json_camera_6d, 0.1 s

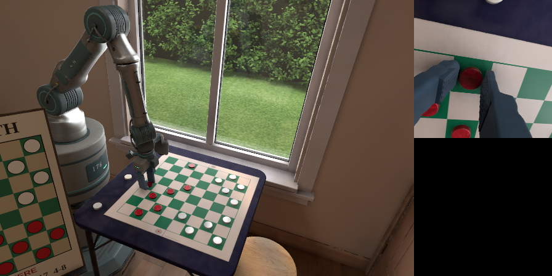R -237 178 1173, -1 80 60, 45 -53 72, 33. Base. Camera 1484, 7 -86 -50
{"arm": {"position": [-0.237, 0.178, 1.173], "rotation": [-0.892, -0.281, 0.353, 0.451, -0.532, 0.717], "gripper": 0.033}, "base": [0.000, 0.000, 0.000]}

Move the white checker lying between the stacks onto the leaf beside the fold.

{"arm": {"position": [-0.236, 0.178, 1.173], "rotation": [-0.893, -0.281, 0.353, 0.451, -0.532, 0.717], "gripper": 0.033}, "base": [0.000, 0.000, 0.000]}
